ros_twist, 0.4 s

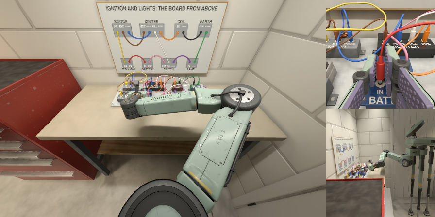R 787 124 77, 96 -1 -29, -1 -100 0, 11. Base. Head 0 43. Camera 239 0 439, 73 0 -68, 0 -100 0

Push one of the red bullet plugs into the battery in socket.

twist: {linear: {x: -0.012, y: -0.001, z: -0.003}, angular: {x: 0.00, y: 0.24, z: 0.00}}
gripper: {position: 0.009}
cmd_vel: {linear: {x: 0.000, y: 0.000}, angular: {z: 0.000}}
head: {pan: 0.00, tilt: 0.00}
